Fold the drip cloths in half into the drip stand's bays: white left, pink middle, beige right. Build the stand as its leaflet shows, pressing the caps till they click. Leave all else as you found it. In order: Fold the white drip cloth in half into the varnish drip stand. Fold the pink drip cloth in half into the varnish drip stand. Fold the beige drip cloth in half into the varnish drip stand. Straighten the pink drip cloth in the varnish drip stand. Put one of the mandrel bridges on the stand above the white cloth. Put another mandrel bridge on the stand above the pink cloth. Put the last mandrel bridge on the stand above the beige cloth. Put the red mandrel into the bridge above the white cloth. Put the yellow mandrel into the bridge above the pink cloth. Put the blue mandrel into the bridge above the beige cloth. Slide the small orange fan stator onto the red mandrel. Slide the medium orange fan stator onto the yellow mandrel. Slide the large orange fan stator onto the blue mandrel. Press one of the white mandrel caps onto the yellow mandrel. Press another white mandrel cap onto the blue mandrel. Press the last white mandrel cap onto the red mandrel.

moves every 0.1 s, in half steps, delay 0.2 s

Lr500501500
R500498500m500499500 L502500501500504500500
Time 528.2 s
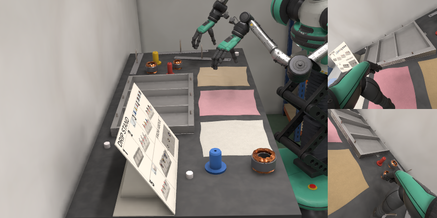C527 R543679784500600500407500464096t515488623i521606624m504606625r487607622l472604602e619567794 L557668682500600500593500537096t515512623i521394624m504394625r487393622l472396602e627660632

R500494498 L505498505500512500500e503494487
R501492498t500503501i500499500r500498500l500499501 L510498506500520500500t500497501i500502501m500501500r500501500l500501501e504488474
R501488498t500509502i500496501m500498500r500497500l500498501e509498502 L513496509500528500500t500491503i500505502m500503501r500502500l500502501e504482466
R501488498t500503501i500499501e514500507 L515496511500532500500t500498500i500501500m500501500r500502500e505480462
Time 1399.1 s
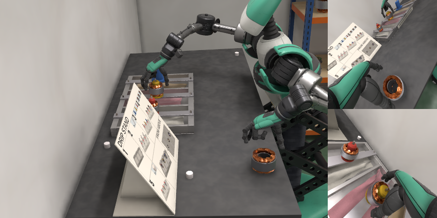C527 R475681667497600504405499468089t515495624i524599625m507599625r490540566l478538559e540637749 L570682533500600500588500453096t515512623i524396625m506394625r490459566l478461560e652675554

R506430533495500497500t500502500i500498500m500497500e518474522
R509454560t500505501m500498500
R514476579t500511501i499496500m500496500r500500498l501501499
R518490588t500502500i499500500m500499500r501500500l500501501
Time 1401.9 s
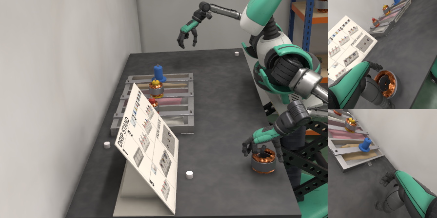C527 R521675776499600501405500468049t515515624i523580626m506580625r490540566l479539560e625656788 L570697533501600500588499453096t515512623i524396625m506394625r490459566l478461560e655679559

R562534558t500502500i500498500m500498500 L500510500
R562534556t500504500i500497500m500497500e548522477
R560536551t500510498i500494499m500494499r500500497l500500497e544524476 L502502500e500500500
R549530539t500501500i500499500m500499500r499500500l501500500
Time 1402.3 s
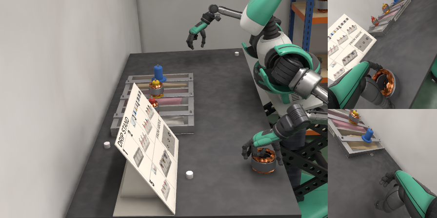C527 R534682789499600502405500468044t515518624i523577626m506577625r490540566l479539560e637660783 L570699533501600500588499453096t515512623i524396625m506394625r490459566l478461560e656679560

R536524528t500497500r500500501l500500501 L500502500
R517506516
hold
R502500500
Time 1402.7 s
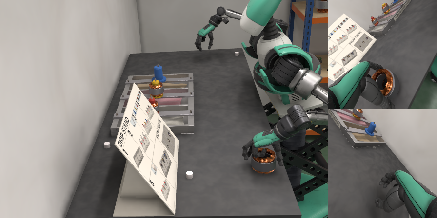C527 R544688797499600501405499467040t515520624i523575626m506575625r490540566l479539559e642662779 L570700533500600499588499453096t515512623i524396625m506394625r490459566l478461560e656679560

hold
hold
hold
hold
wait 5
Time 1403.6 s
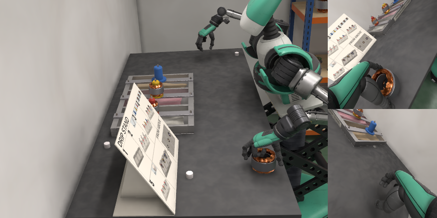C527 R544688797499600501405500467042t515518624i523576626m506576625r490540566l479539560e642662779 L570700533501600499588499453096t515512623i524396625m506394625r490459566l478461560e656679560

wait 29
Lt500495502i500503501m500503500
L499500502t500490503
Lt500475504i499510503m500510501r500500498l501499498
Lt500501500i500503500m500504500r500501500l501500500
Lt500504499i500506499m500504500
Li500494498m500504499r500500501l500500501
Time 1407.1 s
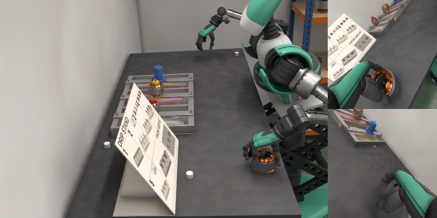C527 R544688797499600502405500467042t515518624i523576626m506576625r490540566l479539560e642662779 L570700533501600499588499453086t515502626i523401627m506401626r490459565l479461559e656679560

hold
Lm500505500
Lt501482503i500513502m500507500r500500499l500500499
Lt501462502i499524502m500516499r500500497l500500497
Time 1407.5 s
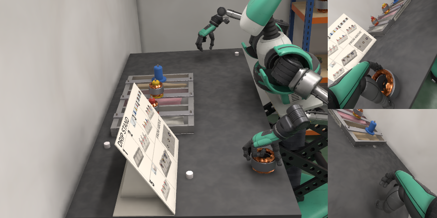C527 R544688797499600501405500467042t515518624i523576626m506576625r490540566l479539560e642662779 L570700533501600500588499453093t515509624i523396625m506406625r490460566l479461560e656679560

Lt502448497i499529501m500522497l501500497
Lm500524496r500500497
Lt502453494i499524499m500526495r500500497l501499497
hold
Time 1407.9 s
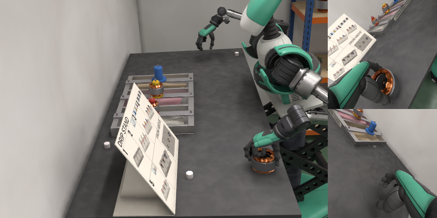C527 R544688797499600502405500467042t515518624i523576626m506576625r490540566l479539560e642662779 L570700533500600500588499453075t515499626i524408626m506408625r490460563l479461557e656679560

Lt502454494r500500497l500500498
Lr500499497l500500498
hold
hold
Lr500499498l500499498
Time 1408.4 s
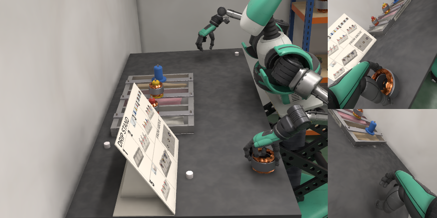C527 R544688797499600502405500467042t515518624i523576626m506576625r490540566l479539560e642662779 L570700533500600499588500453075t515499626i524409626m506409625r490460559l479460554e656679560

hold
hold
Lr500499499l500499499
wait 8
L499498502
L499496502
L499492502
L497488503
L497482503
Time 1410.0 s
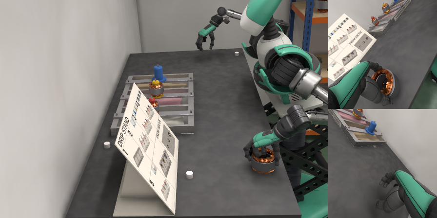C527 R544688797499600502405500467042t515518624i523576626m506576625r490540566l479539560e642662779 L570700533500600500588500453075t515499626i524409626m506409625r490458556l478458551e656679560

L497476503
L499474502
L499478502
L500476500
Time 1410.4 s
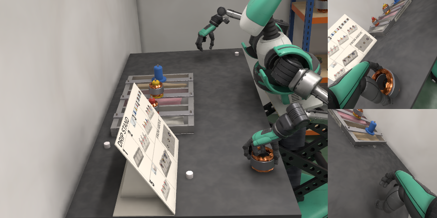C527 R544688797499600502405500467042t515518624i523576626m506576625r490540566l479539560e642662779 L569697533501600500588499453074t515498626i525409626m506409625r490458556l478458551e655678559

L500478500
hold
hold
hold
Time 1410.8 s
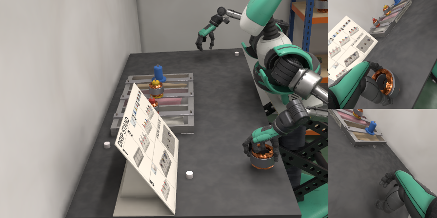C527 R544688797499600502405500467042t515518624i523576626m506576625r490540566l479539560e642662779 L569695533501600500588499453074t515498626i525409626m506409625r490458556l478458551e655677558

L499490502
L497490503
L491490506500502500500
L485488508
L478486510e486502487
L474486511t502455494i497524499m500525496
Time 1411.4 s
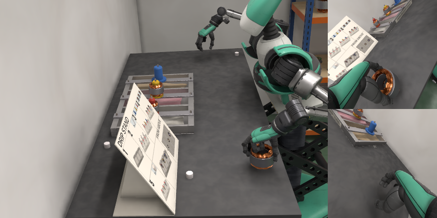C527 R544688797499600502405500467042t515518624i523576626m506576625r490540566l479539560e642662779 L568695534501600500588499452074t515498626i525409626m506409625r490458556l478458551e654677557

L469484514500502500500
L464482520
L459482525500502500500
L456482528500502500500
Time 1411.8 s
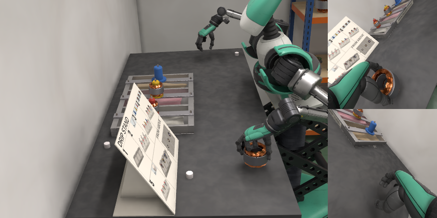C527 R544688797499600502405500467042t515518624i523576626m506576625r490540566l479539560e642662779 L561694536501600500587499451074t515499626i524409626m506409625r490458556l478458551e650676553

L451478533500504500500e466490472
L450476540
L448474548499504502500
L450476556498504500500
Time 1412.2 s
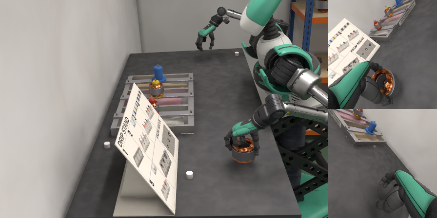C527 R544688797499600502405500467042t515518624i523576626m506576625r490540566l479539560e642662779 L553692541501600500586499450074t515499626i524409626m506409625r490458556l478458551e645674549

L452474564500504500500
L456474569500504502500e463484476
L461474574500504502500e462488479
L464474575500504500500e453480477
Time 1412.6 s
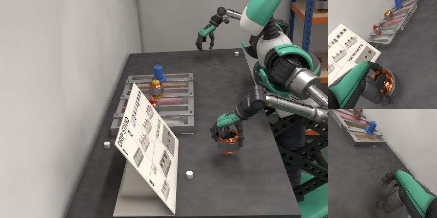C527 R544688797499600502405500467042t515518624i523576626m506576625r490540566l479539560e642662779 L540689554502600499585498447074t515498626i524409626m506409625r490458556l478458551e636668542

L466474577500504500500
L468476578500504502500
L468474578500504502500
L471474580500504500500
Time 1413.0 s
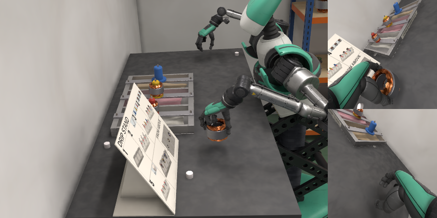C527 R544688797499600502405500467042t515518624i523576626m506576625r490540566l479539560e642662779 L533686569502600499583498444074t515498626i524409626m506409625r490458556l478458551e628665538

L473474579500504500500
L473474579502504501500
L473474579502504501500t503456494i497524498
L477474580500504502500
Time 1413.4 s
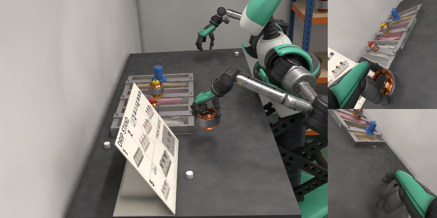C527 R544688797499600502405500467042t515518624i523576626m506576625r490540566l479539560e642662779 L526682586502600499581498442074t515498626i524409626m506409625r490458556l478458551e616657534

L479474580500504502500
L480474582500504502500
L480474582500504500500e426454517
L482474581500504500500e425450521
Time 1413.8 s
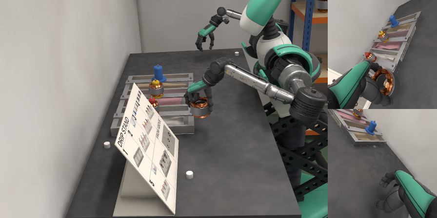C527 R544688797499600502405500467042t515518624i523576626m506576625r490540566l479539560e642662779 L521679603501600499579499439074t515499625i524409626m506410625r490458556l478458551e601648534

L480472582e430450524
L482474577500502502500e433456529
L492482548e460474521
L498486515e487492507
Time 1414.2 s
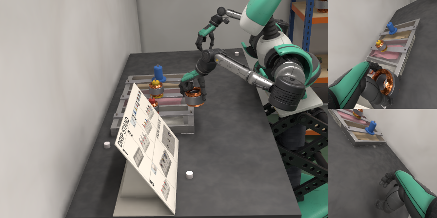C527 R544688797499600502405500467042t515518624i523576626m506576625r490540566l479539560e643662779 L516675623501600499578498437074t515499625i524409626m506410625r490458556l478458551e581636540

L501490498e503500497
Le502500500
hold
hold
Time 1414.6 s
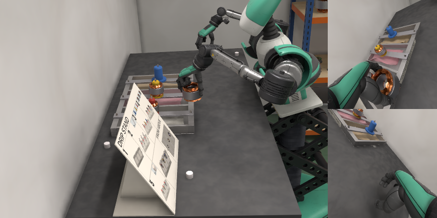C527 R544688797499600502405500467042t515518624i523576626m506576625r490540566l479539560e642662779 L515674626501600499577499437074t516499625i524409626m506410626r490458556l478458551e579635541

L492482533502504500500
L483474564e445464537
L480472582500504500500e436452549
L478472584500504502500e439458553
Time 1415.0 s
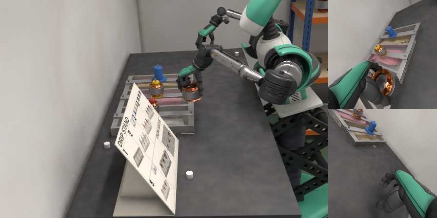C527 R544688797499600502405500467042t515518624i523576626m506576625r490540566l479539560e642662779 L513673631501600500576499435074t515499625i523410626m506410626r490458556l478458551e574632544

L482470583500506502500e442464556
L482468581t501455495i497523499e447466559
L481470579500504502500e452468562
L481472579500504502500e457470565
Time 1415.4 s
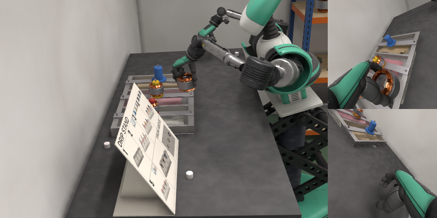C527 R544688797499600502405500467042t515518624i523576626m506576625r490540566l479539560e642662779 L509669649501600499574499433074t515499625i523410626m506410626r490458556l478458551e561624557

L479470580500504502500e458476569
L479472580500506502500e460482570
L477476580e465484571
L475478579500504502500e467488574
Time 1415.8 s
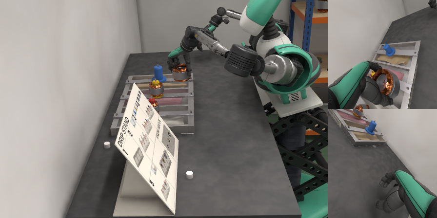C527 R544688797499600502405500467042t515518624i523576626m506576625r490540566l479539560e642662779 L504665664501600499572499431074t515499625i523410626m506410626r490458556l478458551e553619568

L470480578e470494576
L467482574e474496577
L465484571e480498575
L464484567e484502574
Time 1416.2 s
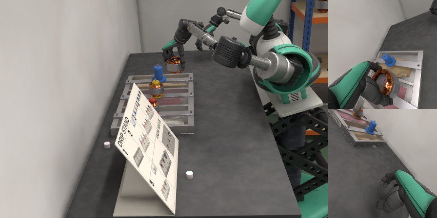C527 R544688797499600502405500467042t515518624i523576626m506576625r490540566l479539560e643662779 L497663683501600499570499428074t515499625i523410626m506410626r490458556l478458551e544617589

L464486563t500455495i498524499m501524495r499499500e487506571
L465484556e491508568
L469488549e494510564
L472488542e498510556
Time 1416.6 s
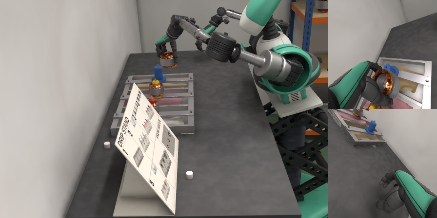C527 R544688797499600502405500467042t515518624i523576626m506576625r490540566l479539560e643662779 L489662698501600499570498428074t514499625i523410626m506410626r490457556l478458551e541619605

L473488538
L475490533
L480494526e496526540
L481494521e494526533
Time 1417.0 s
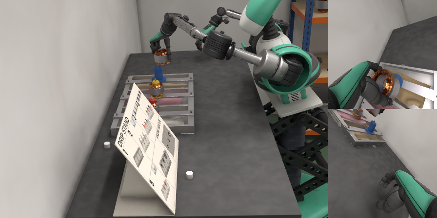C527 R544688797499600502405500467042t515518624i523576626m506576625r490540566l479539560e642662779 L483661707501600499570499428074t513499625i523410626m506410626r490457556l478458551e540622617

L486496516t503455495e499516527
L491494513e504504522
L496494507e503502514
L497488503e502498508
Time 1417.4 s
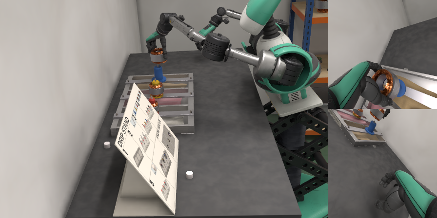C527 R544688797500600501405500467042t515518624i523576626m506576625r490540566l479539560e642662779 L479663712500600499570499429074t513499625i523410626m506410626r490457556l478458551e540627624

L500488500500500502500e502496501
Lt504455495e502496500
hold
hold
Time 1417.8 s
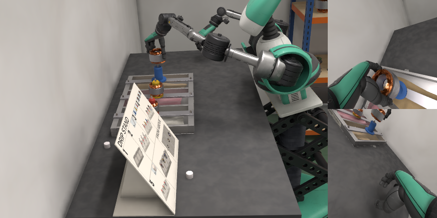C527 R544688797499600501405500467042t515518624i523576626m506576625r490540566l479539560e642662779 L478663713500600499570500428074t513499625i523410626m506410626r490457556l478458551e540627625

hold
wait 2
L506488499
L505488497
L505488497
